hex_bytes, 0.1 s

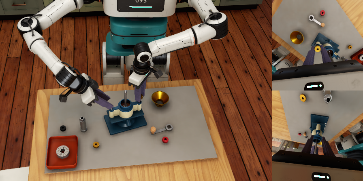R -86 1072 872, 56 81 20, -34 -1 94, 36. L 51 1084 920, 0 100 0, -49 0 -87, 26. Base. Camera 1254, 2 75 66, 100 -3 0

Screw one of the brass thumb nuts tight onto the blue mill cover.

8AA7FE8328067347FEB77800800800800800800FE9800800800
